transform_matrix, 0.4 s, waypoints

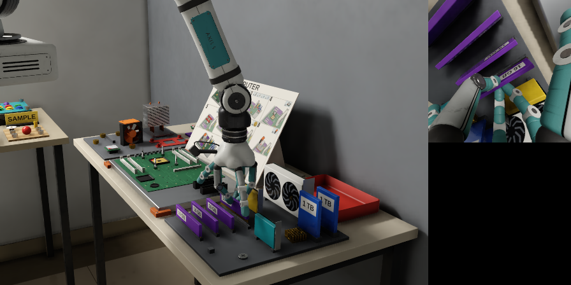R 513 -282 61, 1 0 -100, 99 -16 1, 6, tips 0 -11 147, 112 -37 129, 7 9 147, -7 9 147, -112 -37 129. Base. Camera -219 -1173 555, 58 76 -29, 80 -60 0
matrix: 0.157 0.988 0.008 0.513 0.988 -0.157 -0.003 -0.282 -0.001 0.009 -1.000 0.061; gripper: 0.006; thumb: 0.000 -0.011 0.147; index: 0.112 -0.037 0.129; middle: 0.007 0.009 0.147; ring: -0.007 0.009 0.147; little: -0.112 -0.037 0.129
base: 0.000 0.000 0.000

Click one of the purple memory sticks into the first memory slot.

matrix: 0.157 0.988 0.007 0.541 0.988 -0.157 -0.002 -0.201 -0.001 0.008 -1.000 0.098; gripper: 0.034; thumb: 0.000 0.026 0.112; index: 0.104 -0.034 0.136; middle: -0.014 -0.020 0.116; ring: 0.014 -0.019 0.117; little: -0.104 -0.034 0.136
